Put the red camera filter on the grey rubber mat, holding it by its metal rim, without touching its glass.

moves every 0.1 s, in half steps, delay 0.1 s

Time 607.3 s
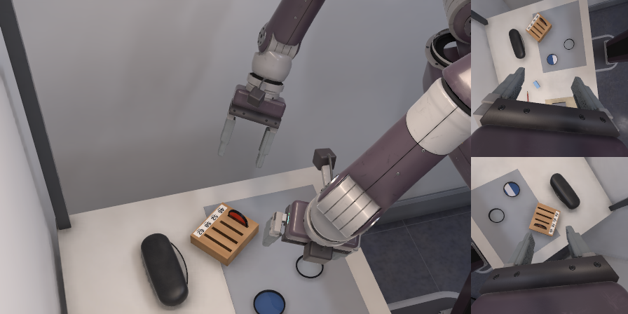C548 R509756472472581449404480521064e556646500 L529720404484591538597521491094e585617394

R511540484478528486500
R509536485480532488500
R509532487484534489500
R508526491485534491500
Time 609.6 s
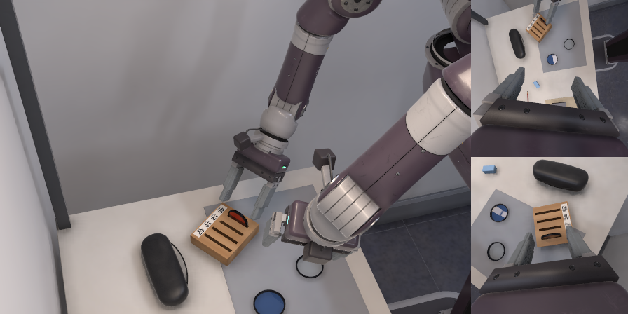C548 R508781462462578450420500560064e552670493 L528720404484591538597521491094e585617394

R496528491
R497516495
R498508498
R500502498
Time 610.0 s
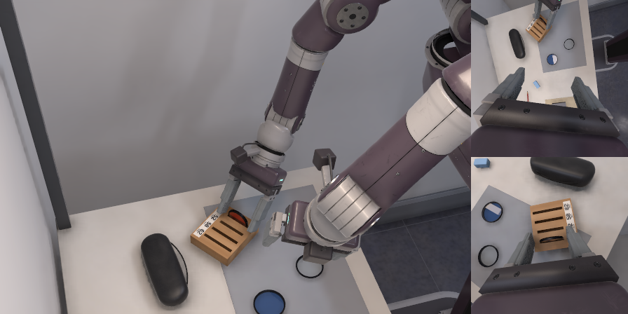C548 R507785461462578450420500560064e551674492 L529720404484591538597521491094e585617394

hold
hold
R502500500500500500480
hold
hold
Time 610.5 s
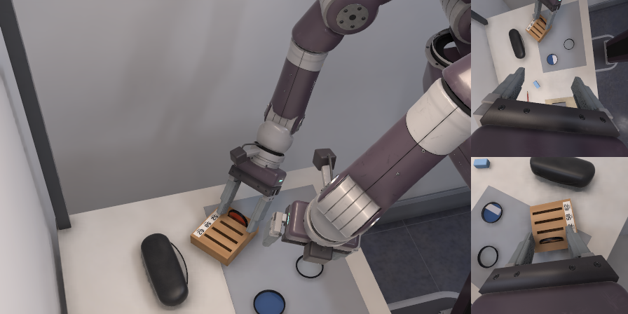C548 R507785460462578450420500560047e551674492 L529720404484591538597521491094e585617394

hold
R502496500
R502490500
R502478500
R502466498
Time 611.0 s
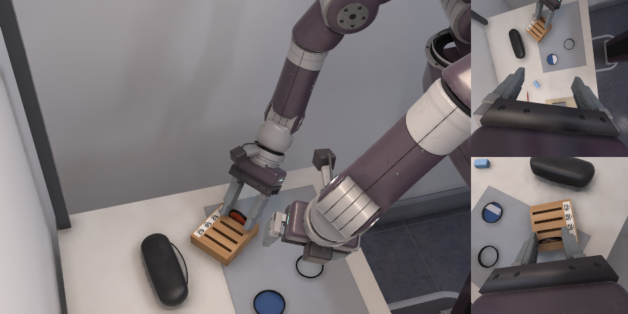C548 R507784461462578450420500560047e551672492 L528720404484591538597521491094e585617394

R510460502502498500500
R521460508504496499500
R537468519507492495500
R557480530510488492500
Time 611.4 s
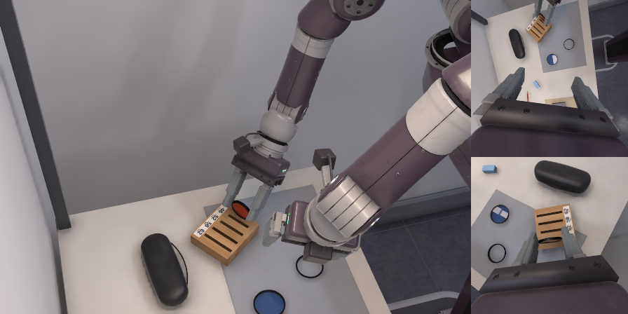C548 R510776462463579451419499559047e554664493 L529720404484591538597521491094e585617394

R572492536512488492500
R576502539514486492500
R576514539514486491500
R574528539514486491500
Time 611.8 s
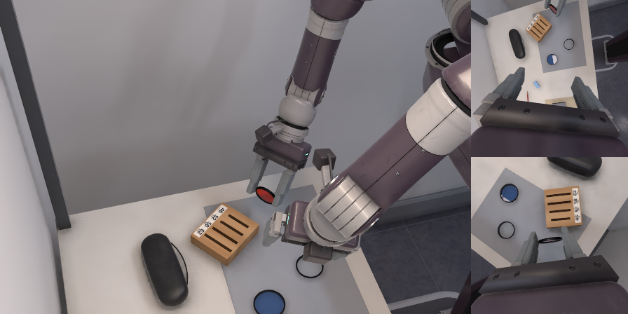C548 R524775469472585455414499551047e558659497 L529720404484591538597521491094e585617394

R561536530512488492500e498514512
R543540521510490492500e483522505
R522530510507494495500e482520500
R507514503504496499500
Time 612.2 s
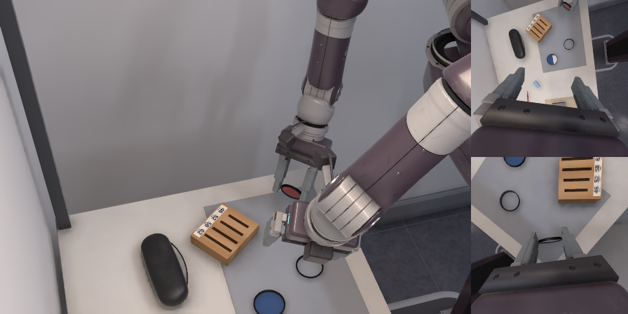C548 R535783475481589460410500544047e556663498 L529720404484591538597521491094e585618394

hold
L504498501
R504498501
R502506500
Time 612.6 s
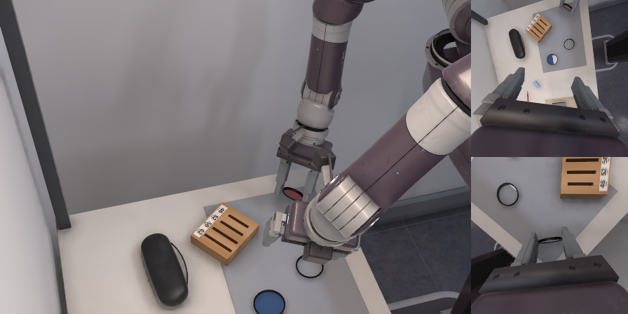C548 R536784475481590461410500543047e556663498 L529720404484591538597521491094e585617394

R500520498
R499524496
R497518493
R496510487
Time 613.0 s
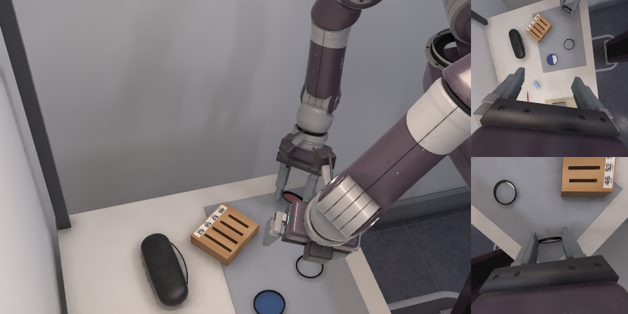C548 R535788474481590460410500543047e555667497 L528720404484591538597521491094e585618394

R495506483
R494508478
R492510478
R493512482
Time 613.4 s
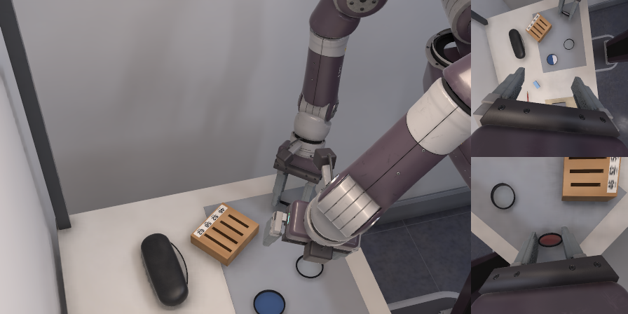C548 R534790471481590461410500543048e554669494 L529720404484591538597521491094e585618394

R495510485
R496510489
R498510491
R499506496
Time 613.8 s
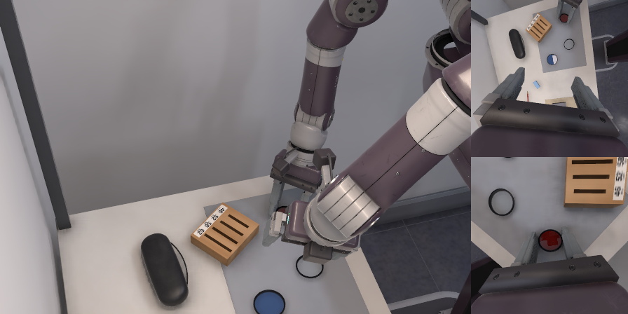C548 R532792468481590461410500543048e553671492 L529720404484591538597521491094e585617394

hold
hold
hold
R500504498500502502519
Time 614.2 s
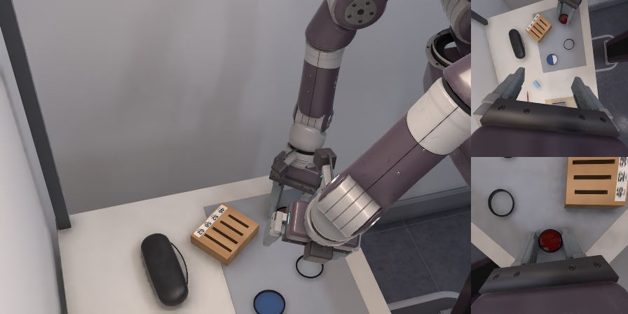C548 R532792468482590460410500543047e553672492 L529720404484591538597521491094e585618394

hold
hold
hold
R502500498
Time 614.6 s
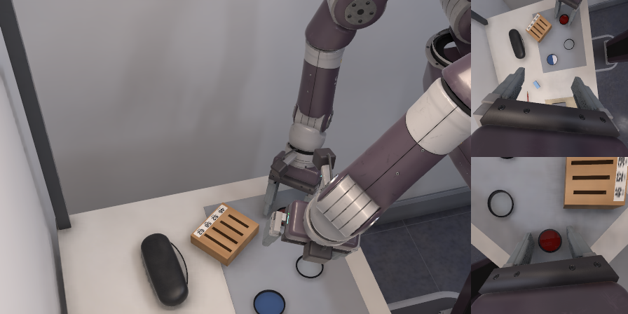C548 R532792468481590460410500543066e553672492 L528720404484591538597521491094e585618394

R504482501
R506456503498500502500
R506426511491500506500
R509408518484500509500
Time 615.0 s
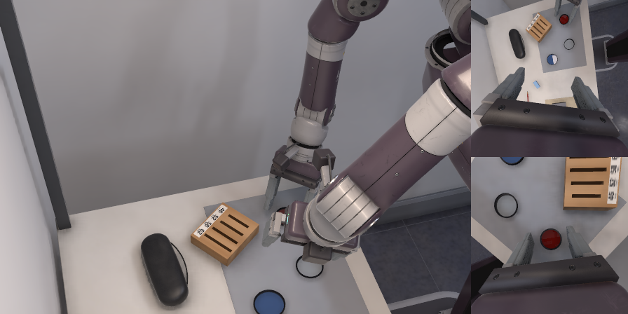C548 R533784468479588458410500544066e556664494 L528720403484591538597521491094e585618394

R514402523480498510500
R515406527478498508500
R513422527480500506500
R512442521485500505500
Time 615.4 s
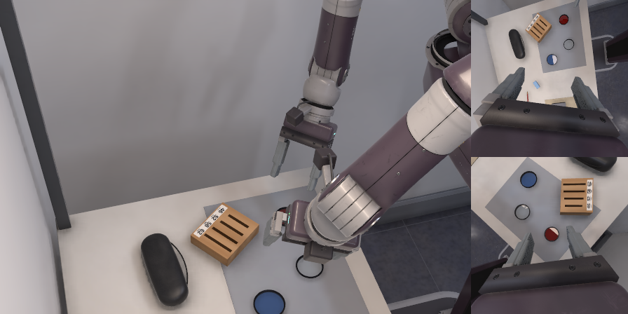C548 R535765474474580446410500544066e561650504 L529720404484591538597521491094e585618394

R508468510
hold
R502496500
hold
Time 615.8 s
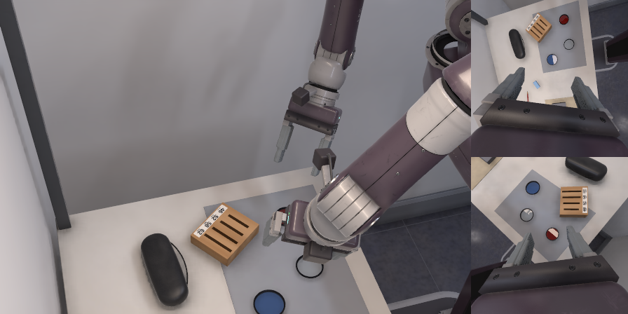C548 R536761475473578443410500543066e563647506 L528720404484591538597521491094e585618394

R502498500500500500528
hold
hold
hold
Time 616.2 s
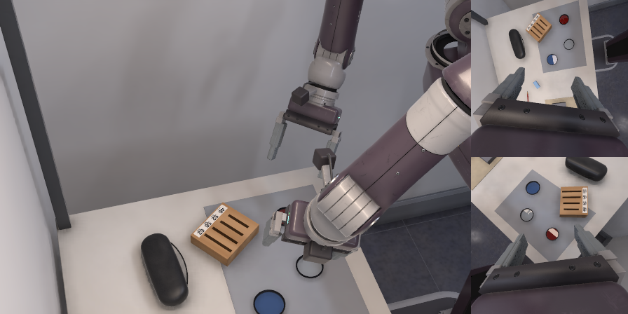C548 R536761475473578443410500543094e563647506 L529720404484591538597521491094e585618394

hold
hold
hold
hold
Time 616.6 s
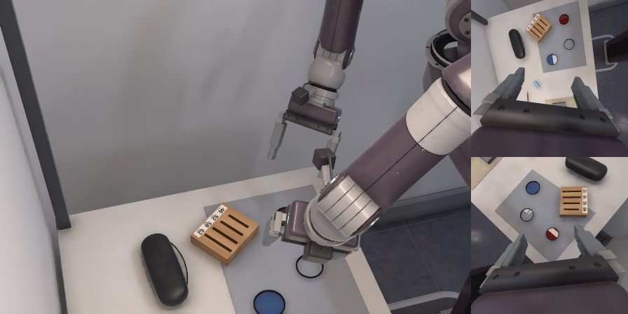C548 R536761475473578443410500543094e563647506 L529720404484591538597521491094e585618394

hold
hold
hold
